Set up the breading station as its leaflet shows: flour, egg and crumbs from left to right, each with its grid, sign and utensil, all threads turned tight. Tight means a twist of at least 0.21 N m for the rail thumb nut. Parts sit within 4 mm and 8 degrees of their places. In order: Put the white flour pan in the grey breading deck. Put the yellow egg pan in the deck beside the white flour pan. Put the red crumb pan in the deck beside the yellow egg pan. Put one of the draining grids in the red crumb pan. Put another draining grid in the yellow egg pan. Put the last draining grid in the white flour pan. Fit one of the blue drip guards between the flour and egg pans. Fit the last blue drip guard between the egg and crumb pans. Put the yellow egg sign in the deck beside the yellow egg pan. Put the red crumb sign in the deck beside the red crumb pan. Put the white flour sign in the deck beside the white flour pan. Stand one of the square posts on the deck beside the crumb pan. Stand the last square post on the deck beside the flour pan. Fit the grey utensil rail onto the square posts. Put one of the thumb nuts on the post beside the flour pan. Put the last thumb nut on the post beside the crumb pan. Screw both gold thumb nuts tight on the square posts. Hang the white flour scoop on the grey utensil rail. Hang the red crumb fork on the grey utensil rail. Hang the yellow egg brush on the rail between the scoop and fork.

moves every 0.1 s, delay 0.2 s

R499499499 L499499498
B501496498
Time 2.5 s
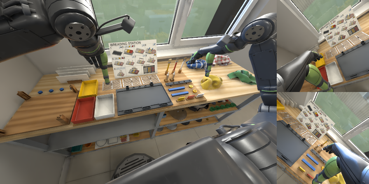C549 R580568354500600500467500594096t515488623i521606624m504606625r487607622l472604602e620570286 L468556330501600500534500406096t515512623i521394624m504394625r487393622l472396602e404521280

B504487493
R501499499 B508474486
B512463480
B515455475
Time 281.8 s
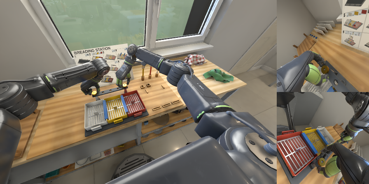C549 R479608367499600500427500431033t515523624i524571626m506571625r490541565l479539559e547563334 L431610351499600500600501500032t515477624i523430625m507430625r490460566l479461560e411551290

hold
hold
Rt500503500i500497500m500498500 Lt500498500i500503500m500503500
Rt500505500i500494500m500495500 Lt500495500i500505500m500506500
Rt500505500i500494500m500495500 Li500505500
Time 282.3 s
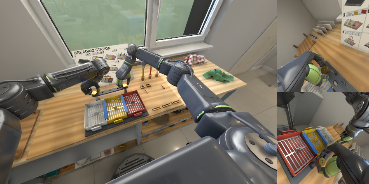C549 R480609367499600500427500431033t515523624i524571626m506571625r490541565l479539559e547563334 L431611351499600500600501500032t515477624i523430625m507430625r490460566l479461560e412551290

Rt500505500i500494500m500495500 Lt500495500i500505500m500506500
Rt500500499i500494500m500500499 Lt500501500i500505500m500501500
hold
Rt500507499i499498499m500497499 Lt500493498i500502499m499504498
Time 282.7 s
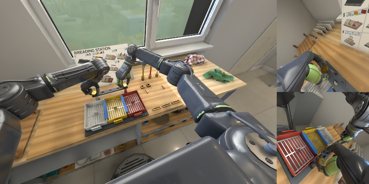C549 R480609367499600501427500431023t515527625i524564626m506567626r490541565l479539559e547563334 L431611351499600500600501499024t515474625i523435626m507435626r490460566l479461560e411551290

Rt501513497i499497498m500494499r500500497l500500498 Lt501485497i500503499m499506498r500500497l500500498
R500499498500501500500t501511498m500495499l501500497 Lt501486497l501500497
R500500499500516500500t501510497i499495498m500494498r500500497 L500499498500516500500i499504499m500506498r500500497
R500500499500537500500r500500497l501501497 L499499498500538500500t501489497i499505498r500500497l501499497
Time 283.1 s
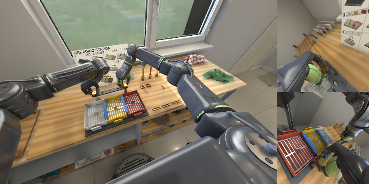C549 R480609367499600500427500431021t515528624i524563626m506566625r490541565l479539559e547563334 L431611351499600500600501500022t515473624i524437626m506436626r490460565l479461559e412551290

R500499498500547500500t502511497i499494498m500493498 L499499498500547500500t500488497m500507497r500500497e466488478
R500499498499548501500t502513497r500500497l500500498 L499499498500547500500t499486496i499506498m500507497r500500497l500500498
R499499499499547501500t502515496i499494498m499492497l500500498 L498499498500546500500t499485496m500508497r500499497l500500498
R499499499500543501500r500501497l500500498 L498499499500544500500l500500498e471497474
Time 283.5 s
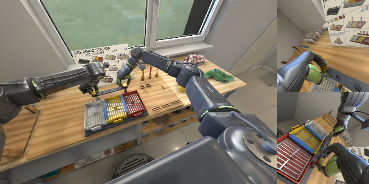C549 R479609367500600501405501469021t515529624i524562625m507566625r490541561l479540555e561565333 L431611351499600500590501456021t516473624i524437625m506436626r490460561l479460555e402549284

R500499498500541501500t502514496i498493498l500501498e514499497 L498499499500542500500r500499498l500499498
R500499498499541500500 L498499499500541500500
R500499499499543500500m500491497r499501499l500501499 L498499499500542500500e480499476
R500498499500542500500 L498500499500542499500t498485496r499499499l500499499e487493483
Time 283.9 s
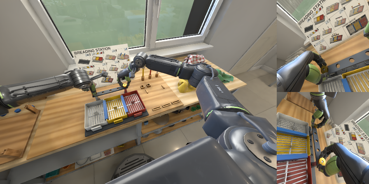C549 R479609367500600501406500535020t515530624i524563625m506566625r491541557l479540553e572564331 L431611351498600500543500410021t517472624i524437625m506436625r490459558l479460553e389547274

R500498499500539500500 L497500499499539499500
R500499500500536500500 L497499499499536500500
R500499500500534500500 L498499499500534500500i499507498r500499499l500499499
R500499500500534500500 L498499499500534499500
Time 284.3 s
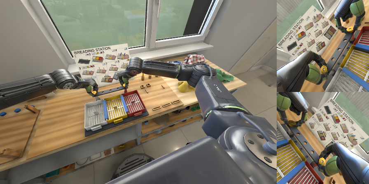C549 R479608367499600500444499583020t515530624i524563625m506566625r490542557l478541552e569564332 L431611351498600499483499401021t517472624i524437625m506436625r490458557l478459551e383545266

R500499499500534500500 L498499499500534499500
R501499499499535499500 L498499499500535499500e506527508
R501499500499540499500t500513497r500501499l500501499 L498499499500540500500e514534517
R501499500500545499500 L498499498499546500500
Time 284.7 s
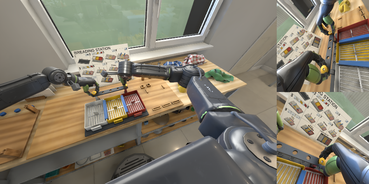C549 R479608368499600501492499600020t516529624i524563625m506566625r490542557l478541552e558566333 L431611351498600500438499422021t517472624i524436625m506435626r490457556l478458551e382550266

R501499499499549500500e454491498 L499499498499550499500t497487496
R501499499499551500500e456479497 L499499499499551499500
R501498500500536499500e467481497 L500499498500536500500
R501498499501514499500t501515496i499495499 L501499498500515500500
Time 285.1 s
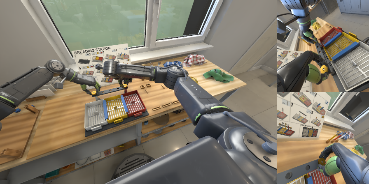C549 R479609367499600500554501584020t515528624i523562625m506565625r490543556l478542551e541566333 L430611351498600500403499476021t516471624i524436625m506435626r490457556l478458551e391560275

hold
hold
hold
R501499499500491500500t501512496m500493497e508492502 L501498499499491501500t500488497i499505499m500508498
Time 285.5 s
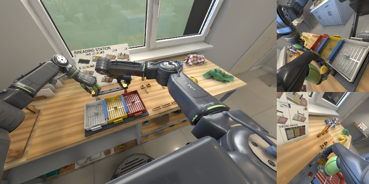C549 R479608367500600501578500562020t515528624i523562625m506565625r490543556l478542551e533561332 L430611350499600501400499509021t514472624i524437625m506435625r490457556l478458551e400560282

R501499499500480500500t500505499i500498499m500497499e516480505 L501498499500480501500t500495499i499502499m500503499
R501499499500465500500t500499500i500501500m500501500e528476507 L500499498500465501500t500501500i500499500m500499500
R501499498500453500500t499497500i500503500m500503500 L500499498500452501500t501503500i500497500m500497500e466497466
R502499497499453500500t499496500i500505500m500505500e543498503 L501498499501452500500t501505500i500495500m500496500e472479471
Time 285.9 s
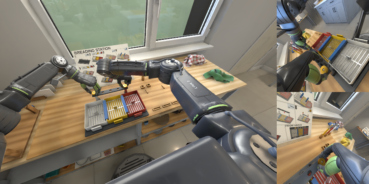C549 R479609367500600501568499573021t516528624i524562626m506565625r490543556l478542551e536557333 L430611351499600500400499495022t513473624i524437625m507435626r490457556l478458551e396560279

R502498499500459501500t499496500i500507500m500505500r500499504l500499503 L502497501502458500500e481466480
R502502499500463501500t500498500m500502501 L501501500500462500500t500502500
R501498499500465501500r500497504l501498505 L501499499501465499500i500498500r500501502l500501501e495474492
R501498499500467501500i500500499m500499500r500499505l500499503 L501499498501467499500l500501502
